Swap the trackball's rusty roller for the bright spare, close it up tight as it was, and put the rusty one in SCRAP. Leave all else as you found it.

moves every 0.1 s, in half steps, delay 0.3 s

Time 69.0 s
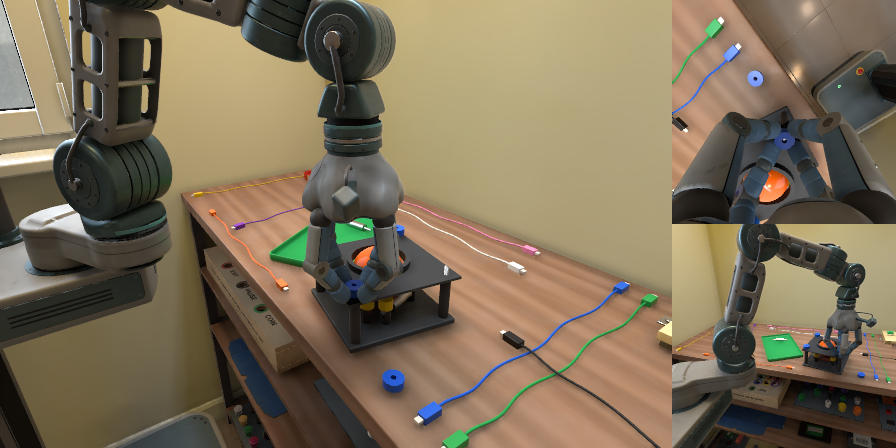C522 R500564356500600500435500576019t500482656i519500657m500520657r482500657e438475383

Rt500507496i486500493m500487493r514500493
R500498500500510500500t500503499i495500498m500495498r505500498
R500498500500548500500t500499500i501500500m500501500r499500500
R500498500500588500500t500497500i503500500m500503500r497500500
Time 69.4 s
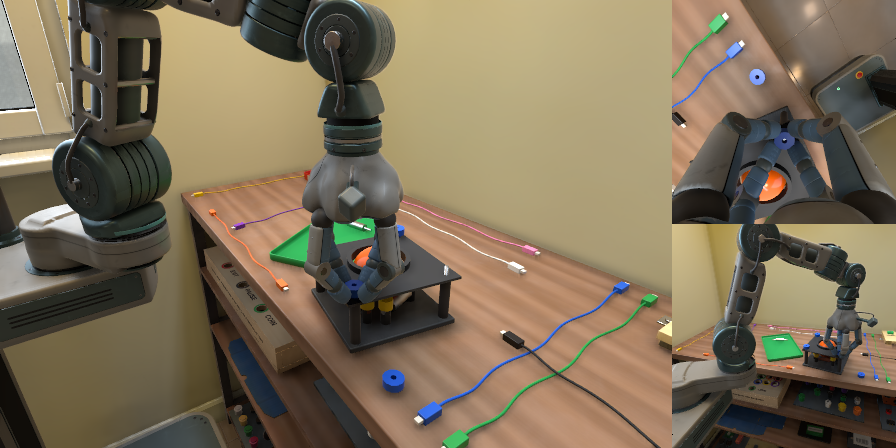C522 R500564356500600500433500574019t500482656i519500657m500520657r481500657e437475383

R500498500500610500500t500496500i504500500m500504500r496500500
R498500500500614500500
R500500500500614500500t500498500i503500500r496500500
R500500502498614500500t500498501
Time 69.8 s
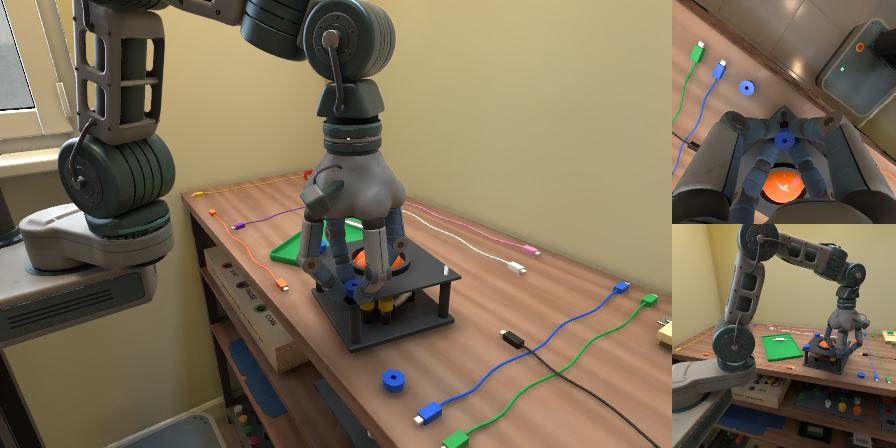C522 R500564356500600500471500596024t500479656i521500657m500522657r479500658e438475384

R500500502500614500500m500501500
R500500500500614500500i501500500
R500500498500614500500t500499500
R500500500500614502500
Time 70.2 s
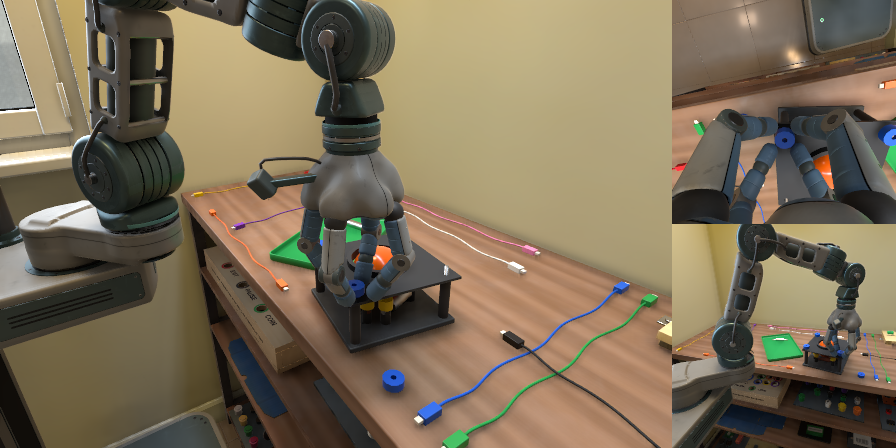C522 R500564356500600500551500586030t500476657i525500657m500525658r475500658e439475387

R500500502500614500500
R500500500500614500500
R500500500500614500500
R500500500500614500500
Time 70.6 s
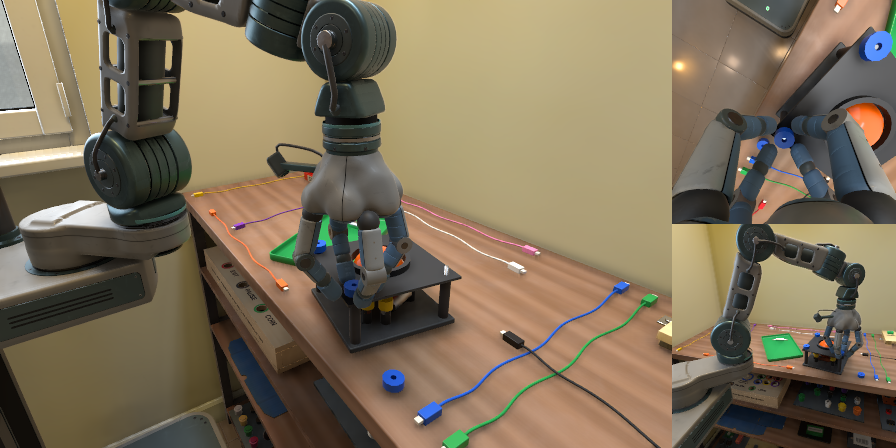C522 R500564356500600500595500530031t500475657i525500657m500525658r475500658e441475390

R500500500500614500500
R500498500500614500500
R500500500500614500500
R500500500500614500500
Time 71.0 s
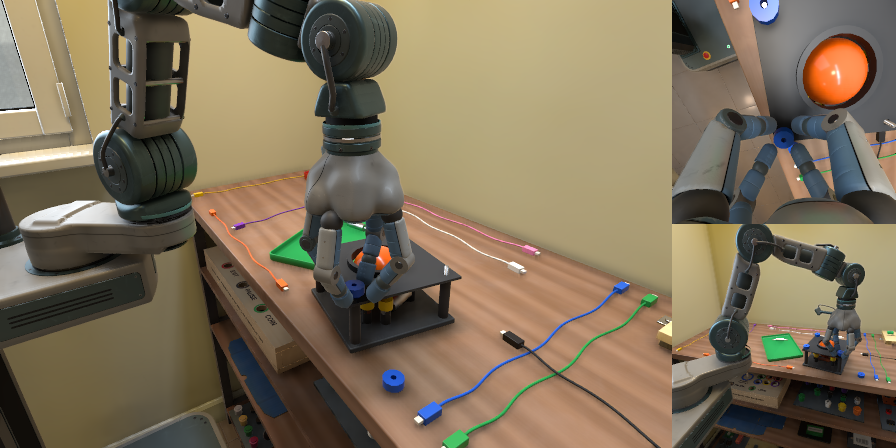C522 R500564356500600500580500440032t500475657i525500657m500525658r475500658e442476393

R500500500500614500500
R500500500500614500500
R500500500500614500500
R500500500500614500500
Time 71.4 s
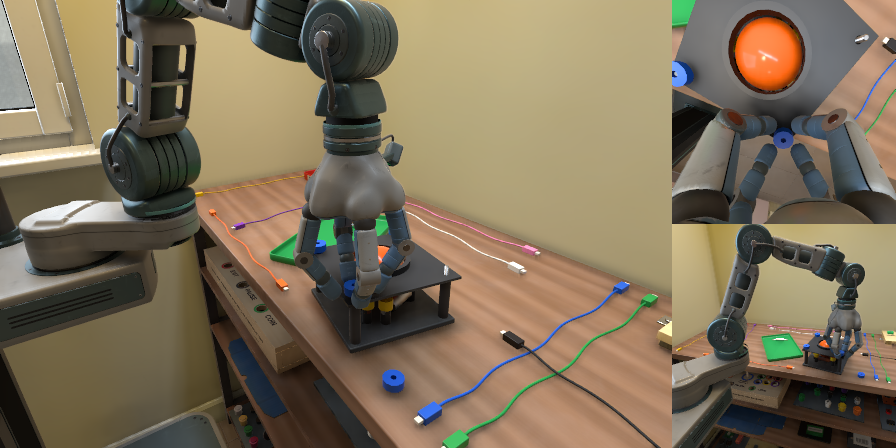C522 R500564356500600500510500400032t500475657i525500657m500525658r475500658e444477395

R500500500500614500500
R500498502500614500500
R498500502500614500500
R498500500498606500500
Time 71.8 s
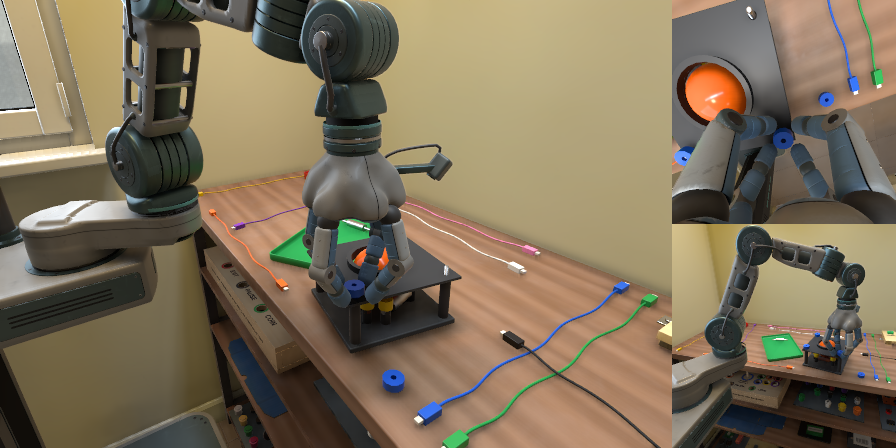C522 R500564356500600500433500426032t500475657i525500657m500525658r475500658e445478397

R500500500498566500500
R500500500500526500500
hold
hold
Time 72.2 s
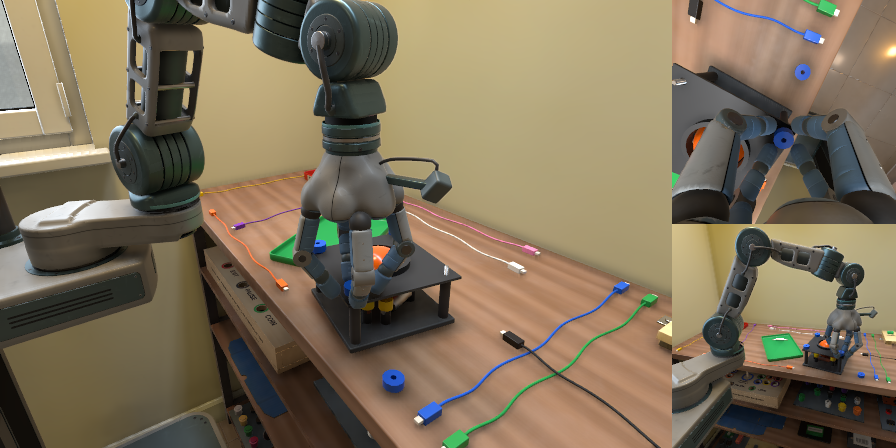C522 R500564356500600500400500494032t500475657i525500657m500525658r475500658e445478399

R500500500500498500500t500505500i495500500m500495500r505500500
hold
R500500500500498500500t500505500i495500500m500495500r505500500
R500498500500490500500t500505500i495500500m500495500r505500500
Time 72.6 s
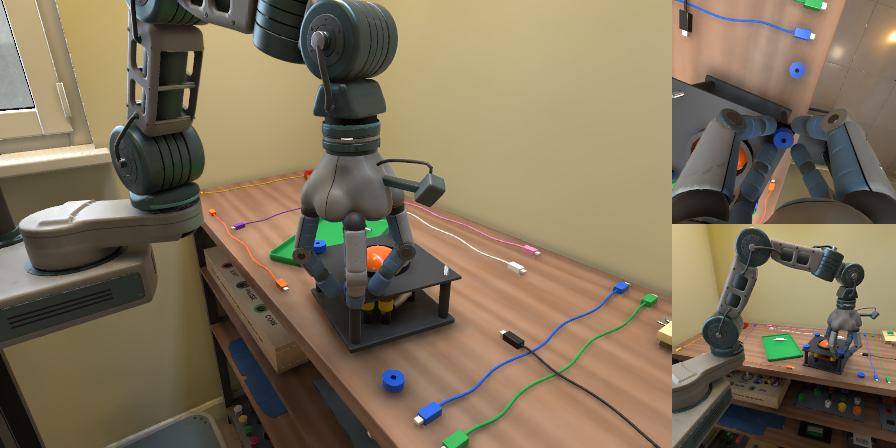C522 R500564356500600500400500499031t500475657i525500657m500525658r475500658e445478399

R500498500500452500500t500500499i495500500m500499500r501500500
R500500500500412500500t500503498i495500497m500495497r505500497
R500500500500390500500t500508496i489500494m500488494r513500494
R500500500500386500500t500512495i484500491m500482491r518500491
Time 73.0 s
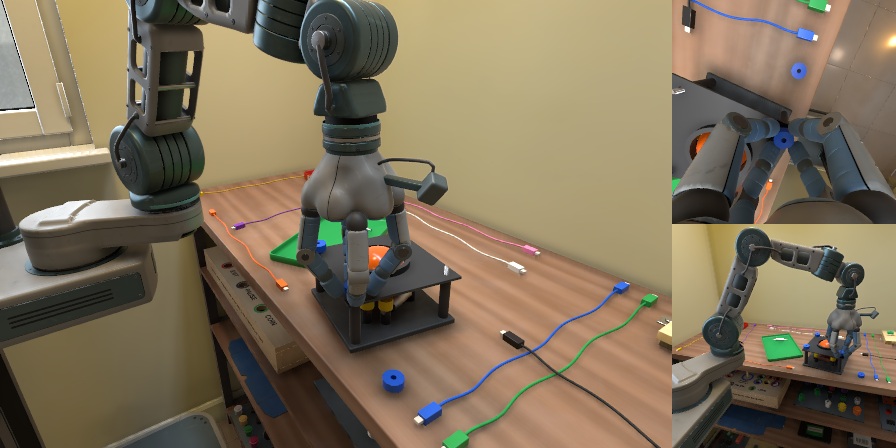C522 R500564356500600500400500492022t500480658i520500658m500521658r479500658e445478399

R500498500500386500500t500511495i484500491m500483491r518500491
R500498500500386500500
R500498500500386500500
R500498500500386500500
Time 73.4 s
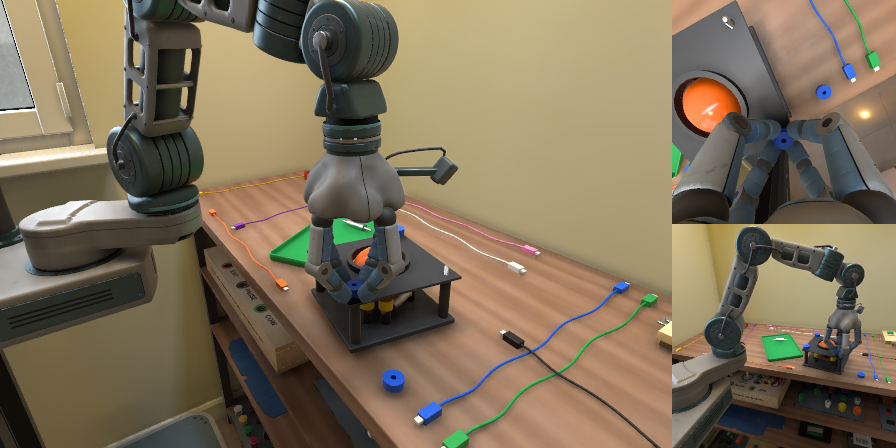C522 R500564356500600500435500424018t500482657i518500657m500518657r481500657e445478398

R500498500500386500500
R500498500500384500500
R500498500502384500500
R500498500502386500500
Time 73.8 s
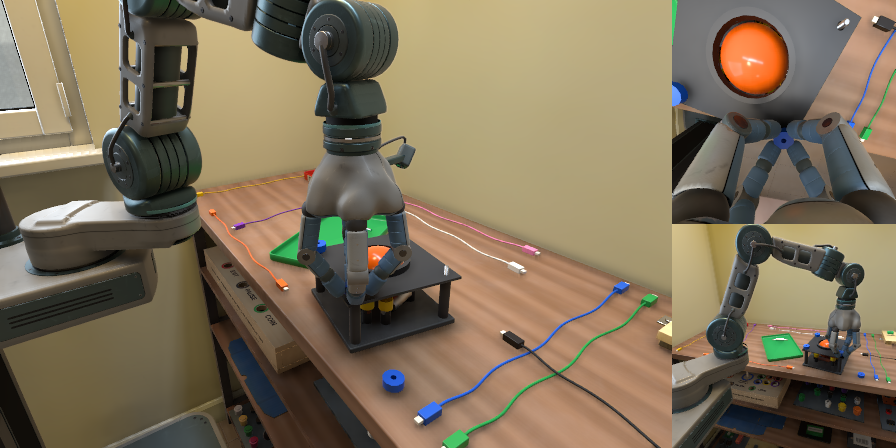C522 R500564356500600500513500401018t500482657i518500657m500518657r481500657e444477396

R500498500500386500500
R500498500500386500500
R500498500500386500500
R500498500500386500500
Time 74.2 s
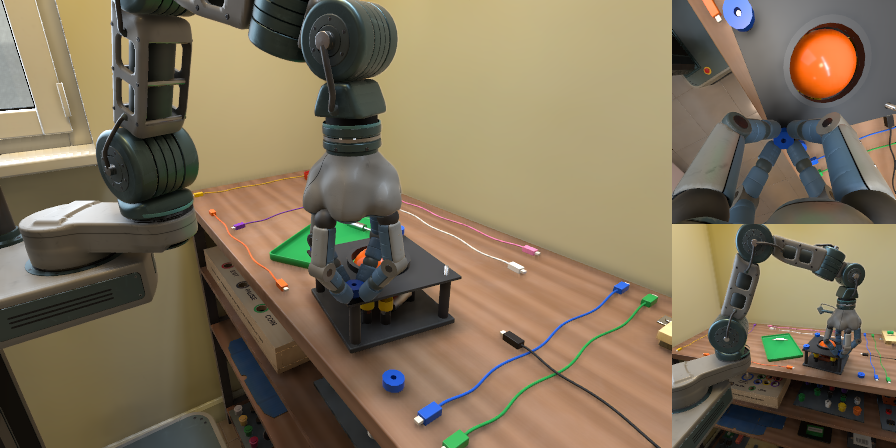C522 R500564356500600500582500443018t500482657i518500657m500518657r481500657e443476394

R500498500500386500500
R500498500500386500500
R500498500500386500500
R500498500500386500500
